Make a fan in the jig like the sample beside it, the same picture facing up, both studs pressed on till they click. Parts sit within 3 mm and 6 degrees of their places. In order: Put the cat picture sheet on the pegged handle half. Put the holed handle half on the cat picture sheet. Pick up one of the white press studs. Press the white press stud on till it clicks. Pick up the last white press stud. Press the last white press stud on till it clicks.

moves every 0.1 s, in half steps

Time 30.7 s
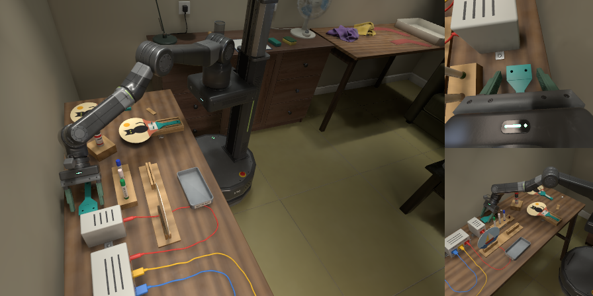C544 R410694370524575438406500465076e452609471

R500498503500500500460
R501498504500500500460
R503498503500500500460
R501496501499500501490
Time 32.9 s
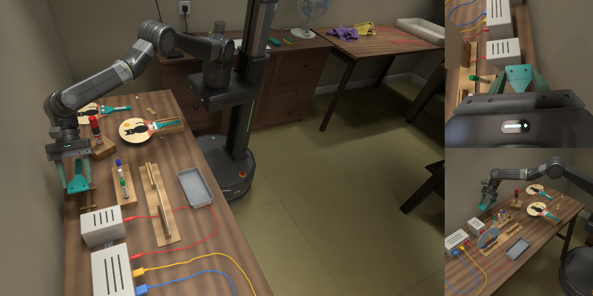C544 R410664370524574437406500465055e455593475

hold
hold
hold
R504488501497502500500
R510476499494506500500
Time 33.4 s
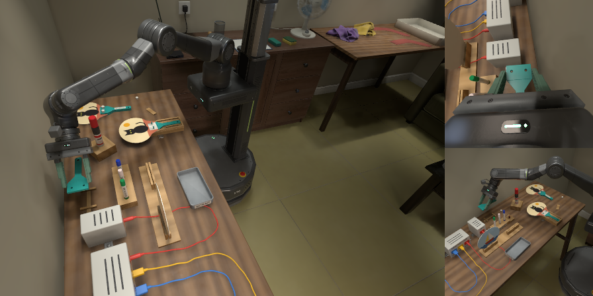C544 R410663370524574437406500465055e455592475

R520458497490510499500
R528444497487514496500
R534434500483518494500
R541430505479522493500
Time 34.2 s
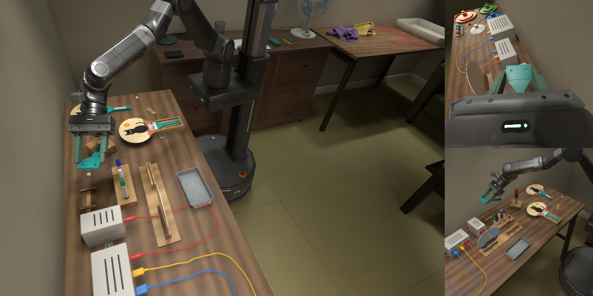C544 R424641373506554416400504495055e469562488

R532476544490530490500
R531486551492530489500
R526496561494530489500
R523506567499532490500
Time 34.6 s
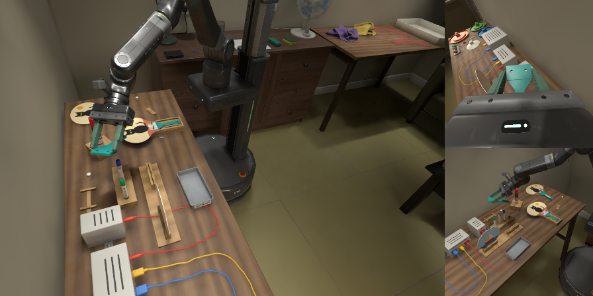C544 R431638384490549413403513518055e477550497

R523514572500532492500
R523522578503532492500
R521528584506532492500
R522534588507530490500
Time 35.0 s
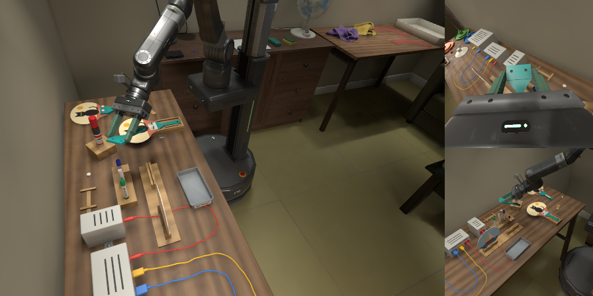C544 R435642400473552419411518542055e484543505

R522540591509530492500
R522542594510530493500
R522544594513528493500
R522546594513526493500
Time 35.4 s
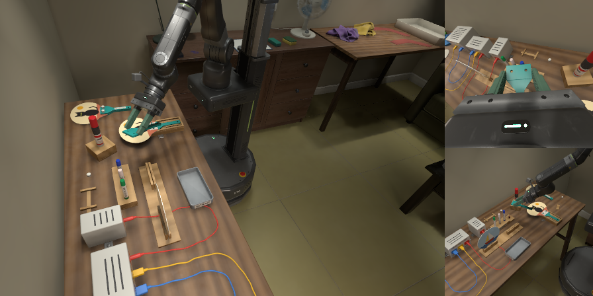C544 R440651420459559431424520562055e488539510

R520546595513524493500
R522544594514524494500
R522544594514524497500
R522544594514522497500
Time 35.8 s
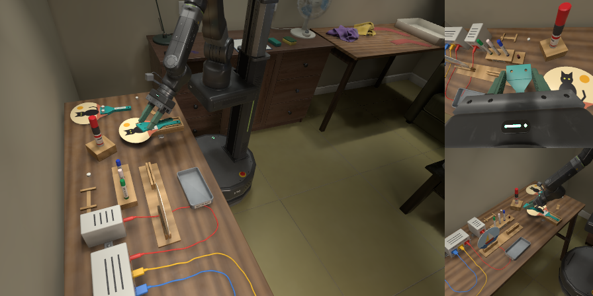C544 R445661440450567445438515577055e491537512

R520542595514522497500
R519540596514522497500
R520540595513522499500
R519540594514520500500
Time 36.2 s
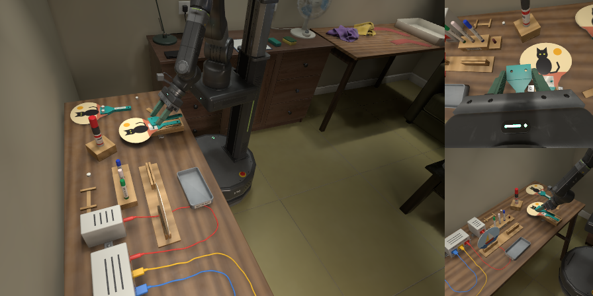C544 R449670461443573461451508587055e493537511

R518540586513516502500
R515538578510514501500
R511530557507510501500
R507524538504506501500
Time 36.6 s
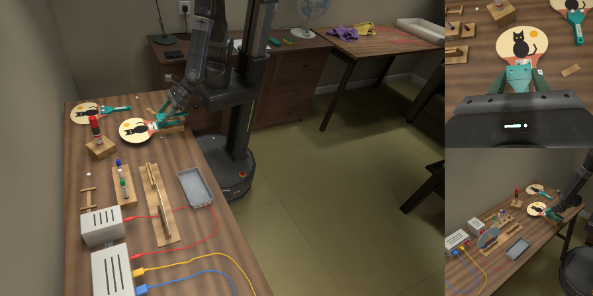C544 R453678477439575473461501592055e494541505

R505516523501504501500
R503510514
hold
hold
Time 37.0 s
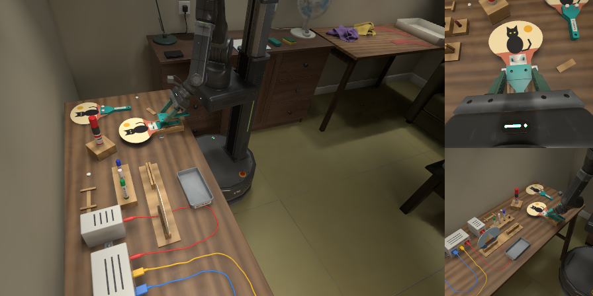C544 R453681480438574475462500593055e494543501

hold
hold
hold
R500500500
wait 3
R494500500
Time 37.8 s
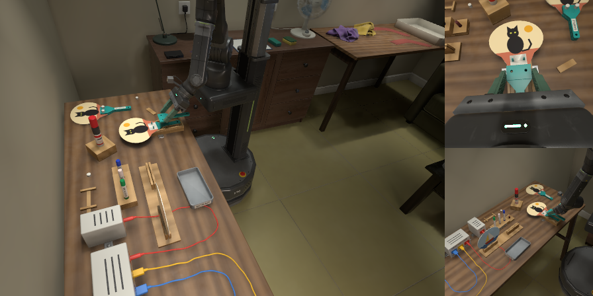C544 R453681480438574475462500593055e494543501

R487500496
R476502493
R468504490
R465506487
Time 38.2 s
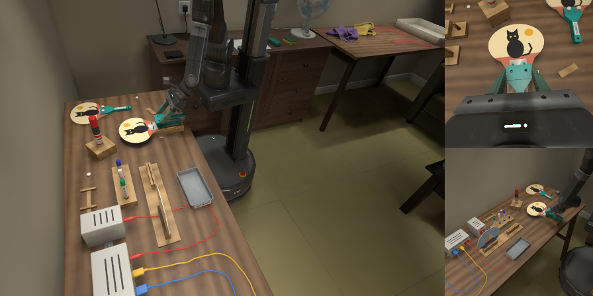C544 R449682478438574475462500593055e491544501

R468508487
R479512493500498500500
R489514497
R496516499
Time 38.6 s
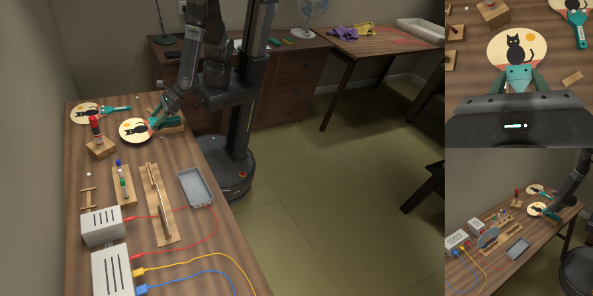C544 R443684476439575474461500592055e487547498

R499518501
R500516503
R501514501
R501510501
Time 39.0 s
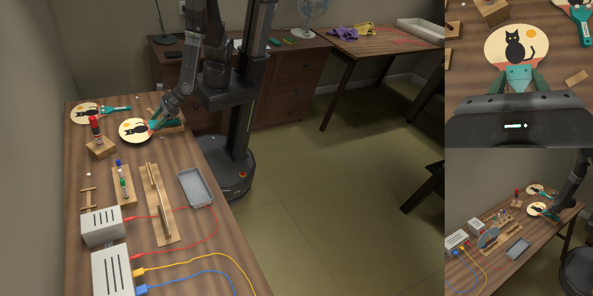C544 R443688476438575474461500592055e486550493

R500504503
R500502503
hold
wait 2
R500500503500500500518
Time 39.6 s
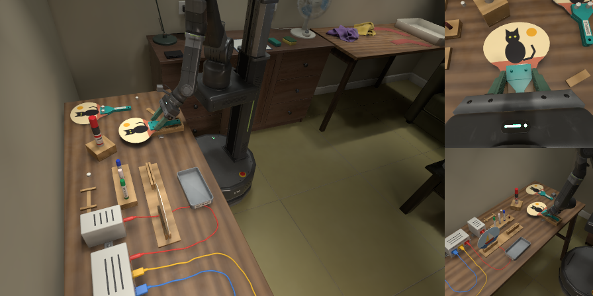C544 R443689476438574474461500592055e486551492

hold
hold
hold
hold
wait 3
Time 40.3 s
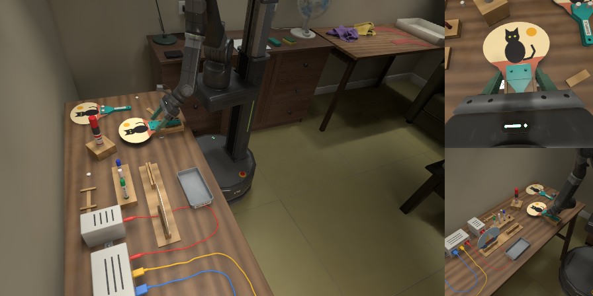C544 R443689476438575474461500592073e486551492

R501490501
R500482500
R497472491
R493468476500500500460
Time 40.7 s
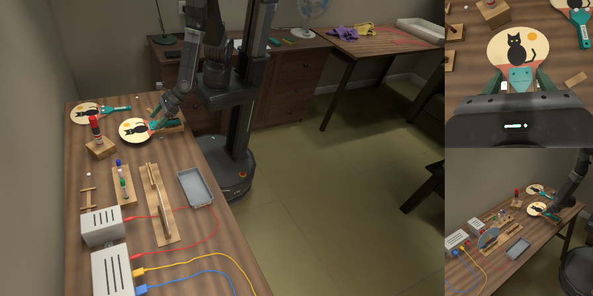C544 R443685474438574474461500592073e486548496

R489474455500500500460
R485486433500500500460
R482494419
R480498414500500500472
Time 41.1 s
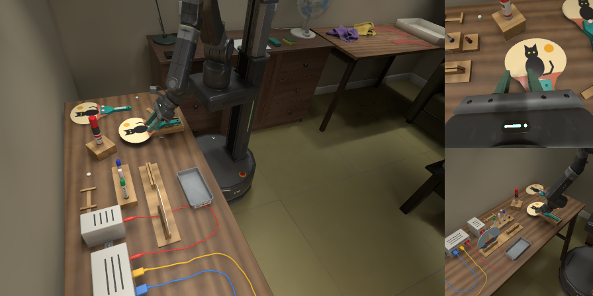C544 R439682459438574475462499592030e485547498

R480500414
R481502418
R484510435
R488518453
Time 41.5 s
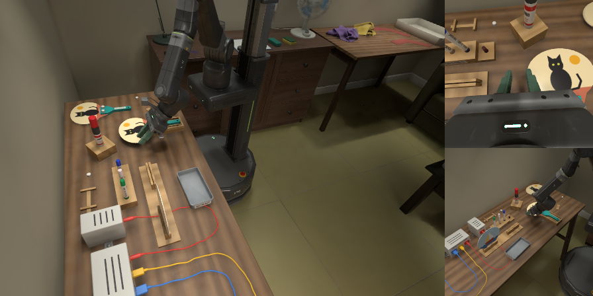C544 R435684442438575475462499592030e482552493

R495528477
R500534494
R500528503
R499518507
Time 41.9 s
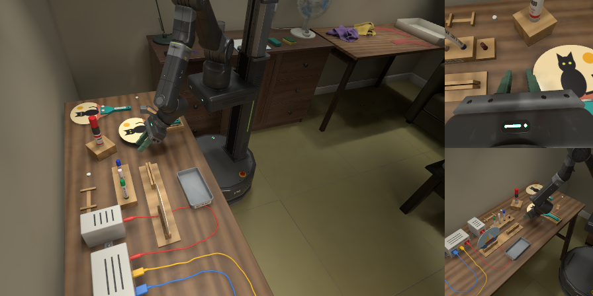C544 R435691440438575475462499592030e480558487

R497508511
R497502511
R499500510
R499498507
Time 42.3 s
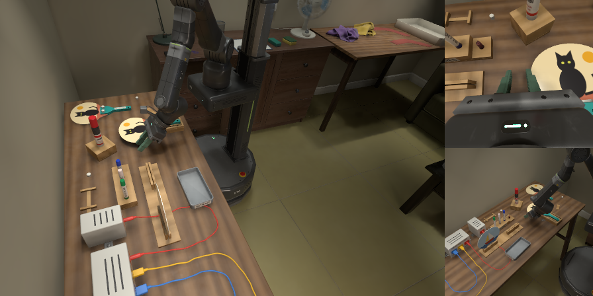C544 R434692442438575475462499592030e480559486

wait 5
R501498504
hold
hold
hold
R501494501
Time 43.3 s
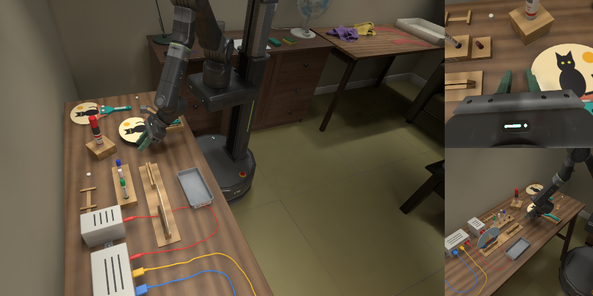C544 R434692442438575475462499592030e480558487

R503488497
R504474493
R501460490
R493444484499502499500
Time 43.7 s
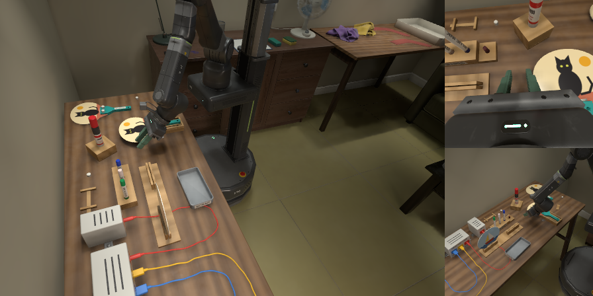C544 R434685440438575475462499592030e481555490

R483434477499506496500
R466432469501508493500
R451436459503510492500
R437452447501512490500
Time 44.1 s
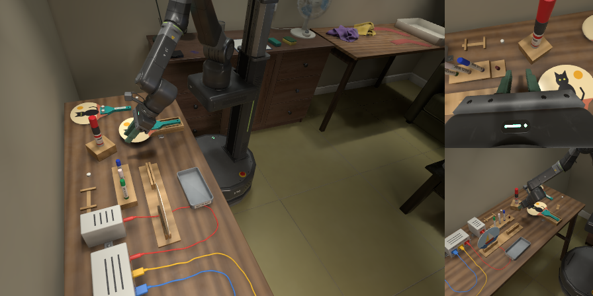C544 R426671432441578480469500595030e478550497

R427468440501512490500
R423486436501512490500
R421502434501512490500
R426522439501512490500
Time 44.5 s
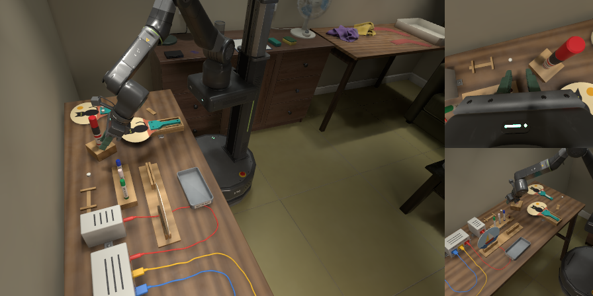C544 R409670417446583487478500598030e468558492

R433536446500512492500
R447544457501510493500
R462546467500508494500
R478536483500506497500
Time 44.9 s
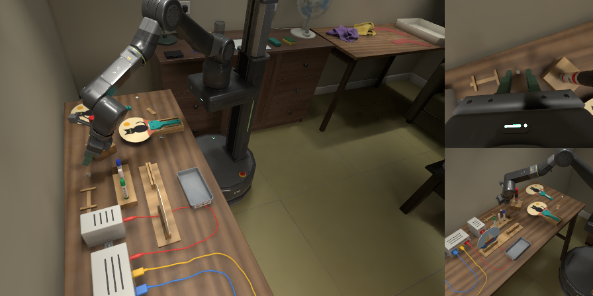C544 R398680408450586492485500599030e459574484

R489522494499504499500
R496508499
R500502500500500500500
hold
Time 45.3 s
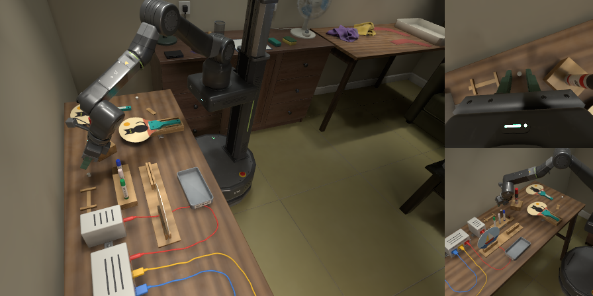C544 R397682407450587493486500599030e457578482

hold
R500504503
R497512503
R496524501
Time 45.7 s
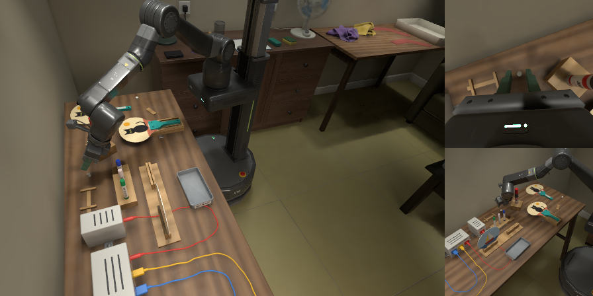C544 R396684407450586493486500599030e457579482

R496534501
R496540501
R496536501
R497530503
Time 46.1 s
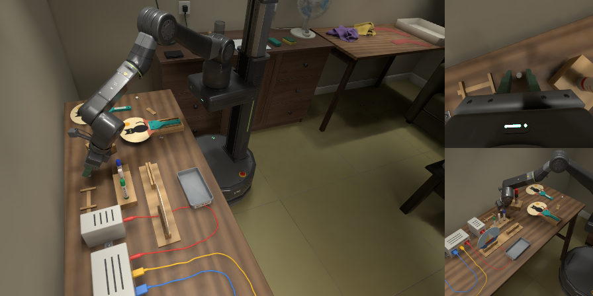C544 R395693407450587493486500599030e455585480

R500520503
R501512501
R501506501
R500502503
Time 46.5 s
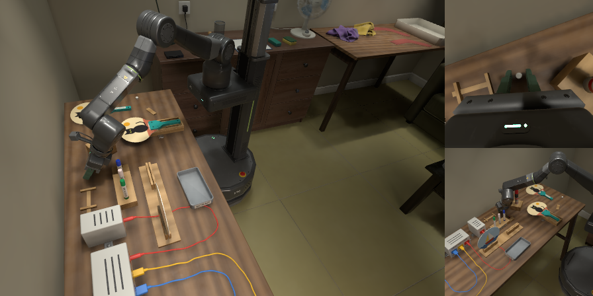C544 R395696407450586493486500599030e454587479

hold
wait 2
R501498501500500500470
hold
hold
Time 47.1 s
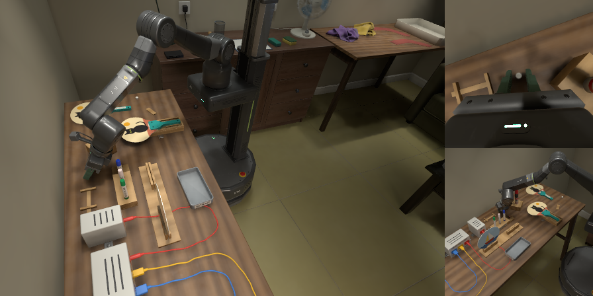C544 R395696407450586493486500599019e454587479

hold
hold
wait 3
R500490503
R501480504
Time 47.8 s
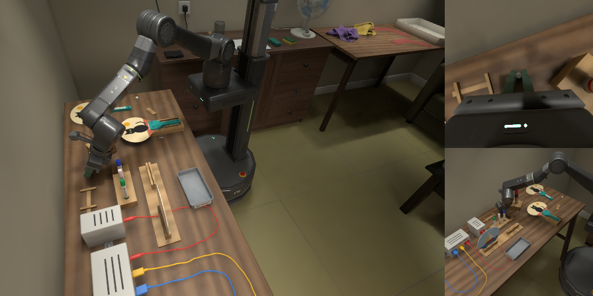C544 R395695407450586493486500599013e454587479

R507462510
R514446517
R527428530
R538420544
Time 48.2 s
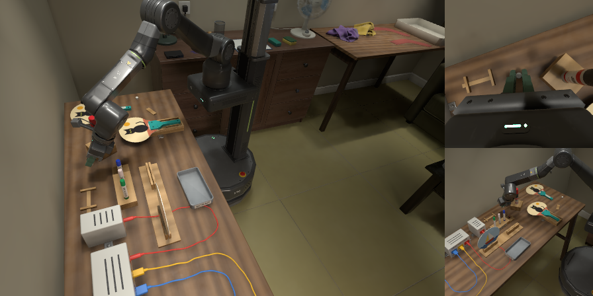C544 R400682411450586493486500599013e457576483

R549422558
R559432571
R564444580
R569454584
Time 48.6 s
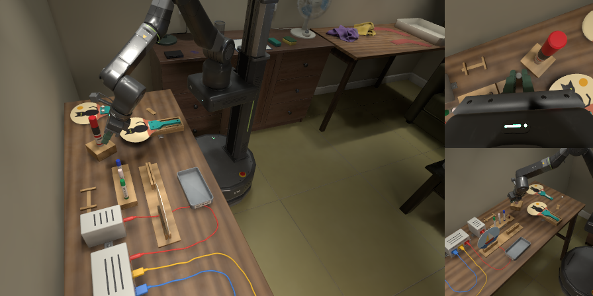C544 R413668427450586492486501599013e467557495

R571464587
R574474590
R576484591
R576492591
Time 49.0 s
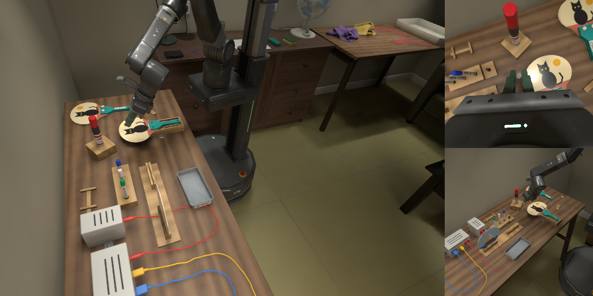C544 R429663446450586493486501599013e478543507

R576504591
R574516587
R569532581
R562546574
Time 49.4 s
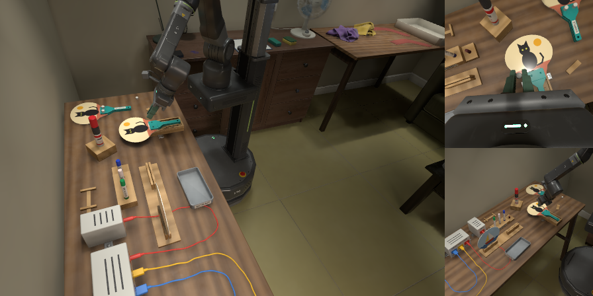C544 R444669464450586493486500599013e485537515

R550554560
R538552544
R522540526
R511526514
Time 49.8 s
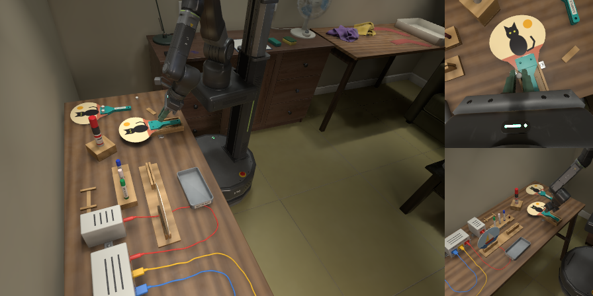C544 R451679472450586493486500599013e486539510

R504514507
hold
hold
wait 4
R500500500
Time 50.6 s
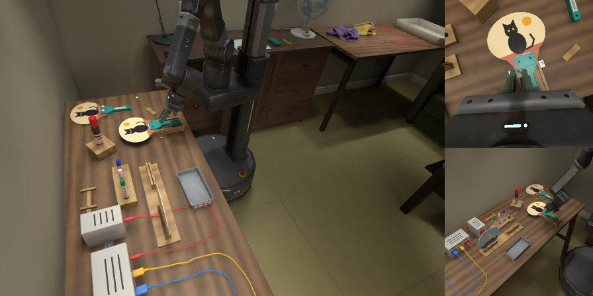C544 R452680473450586493486500599013e486540508

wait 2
R500498503
hold
R494500503
R487502501
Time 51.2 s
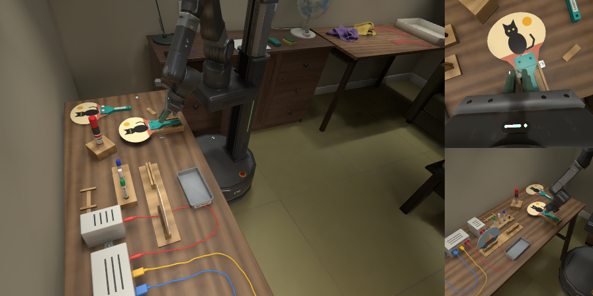C544 R451680473450586493486500599013e485540508

R475506500
R466508500
R466510500
R470512498500500500500
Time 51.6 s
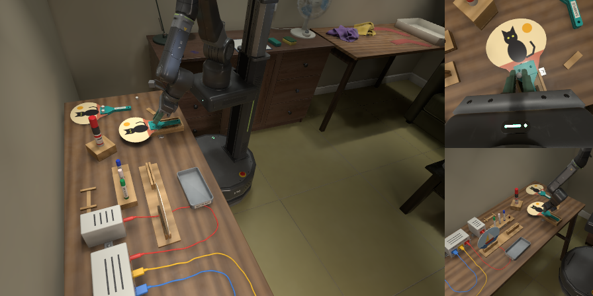C544 R445682472450587493486500599013e481542507

R482514501
R493516501
R497514500500500500500
R500512500
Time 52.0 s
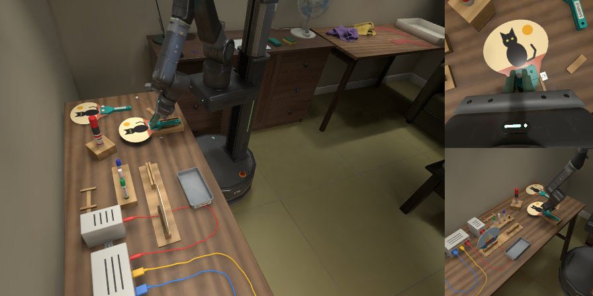C544 R442685472450587494487500599013e478545504

R501508501
hold
R500500503
hold
hold
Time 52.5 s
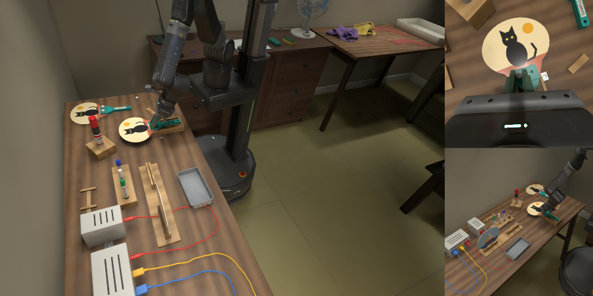C544 R442687472451587494487500599013e478546503

hold
R501500501
R501504501
R501510501
R501516501
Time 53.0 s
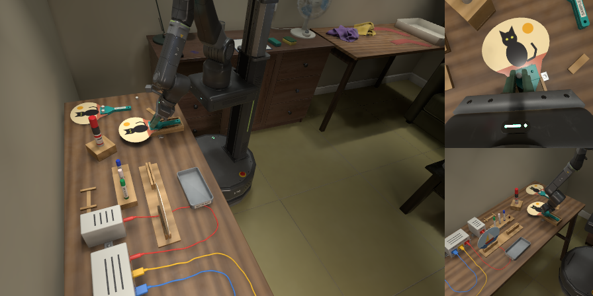C544 R442687472450586493487500599013e478546503

R500522503
R499528501
R499528501
R499530501
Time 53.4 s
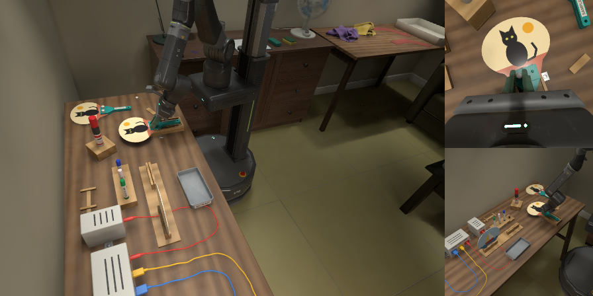C544 R442688472449586493487500599013e478547501

hold
hold
R499522501
R500518503
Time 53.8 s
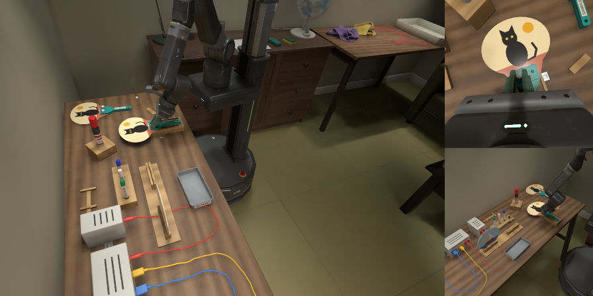C544 R442688472449586493487500599013e478547501

R500510503
R500502503
R500498503
R501494501500500497510
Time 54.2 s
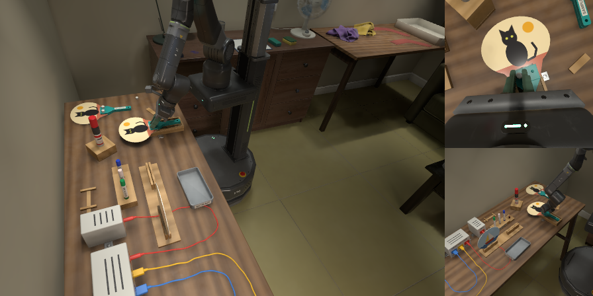C544 R442688472451587494486500599013e477547503

R501494501
R500496503500500500500
hold
hold
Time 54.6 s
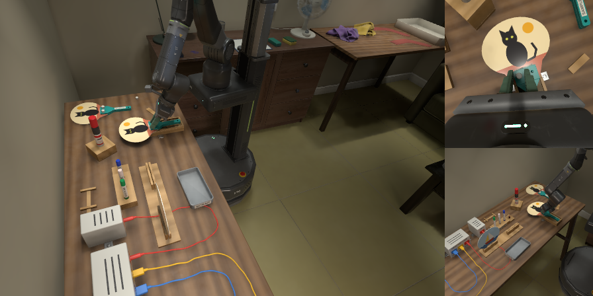C544 R442687472451587494487500599023e477546503

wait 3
R501494501
R500488503
R496478513500504503500
R488470525500508506507
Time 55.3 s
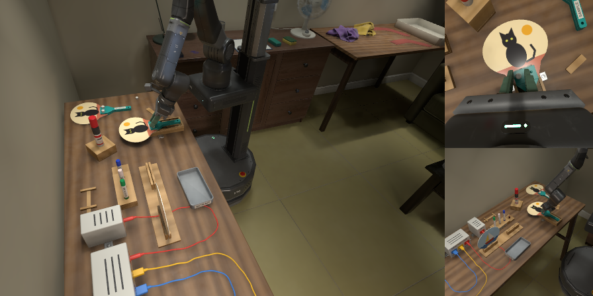C544 R442684473450586494488500599023e478544505

R478466546500514506500
R468468568500518508500
R460476585500520508500
R454484596500520508500
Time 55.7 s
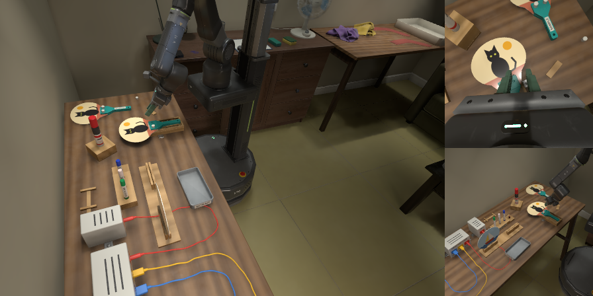C544 R435678486445584501500499600030e478540514

R451490601503520509500
R451496601503520509500
R451500601501522510500
R451502601501522510500
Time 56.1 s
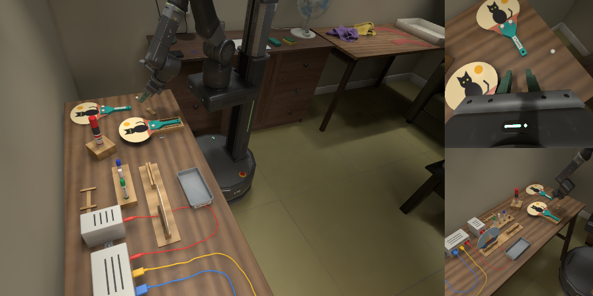C544 R424677508441580510516499599030e472538522

R454508601503522509500
R455512597503522509500
R461514583503520509500
R468516568501518507500
